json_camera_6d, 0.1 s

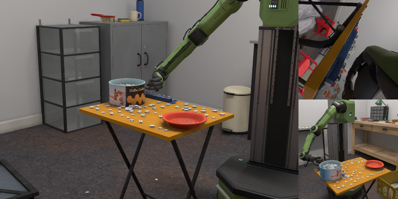R -21 -58 1883, -77 25 -58, 63 18 -76, 0, tips 18 39 106, 20 51 108, 7 44 67, -10 42 60. Base. Camera 444, 1 -97 -24
{"arm": {"position": [-0.021, -0.058, 1.883], "rotation": [0.082, 0.953, 0.291, 0.628, 0.177, -0.758], "gripper": 0.000, "thumb": [0.018, 0.039, 0.106], "index": [0.020, 0.051, 0.108], "middle": [0.007, 0.044, 0.067], "ring": [-0.010, 0.042, 0.060]}, "base": [0.000, 0.000, 0.000]}

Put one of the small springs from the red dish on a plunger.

{"arm": {"position": [-0.021, -0.053, 1.884], "rotation": [0.083, 0.951, 0.298, 0.614, 0.186, -0.767], "gripper": 0.000, "thumb": [0.018, 0.042, 0.105], "index": [0.020, 0.049, 0.107], "middle": [0.007, 0.044, 0.067], "ring": [-0.010, 0.042, 0.060]}, "base": [0.000, 0.000, 0.000]}
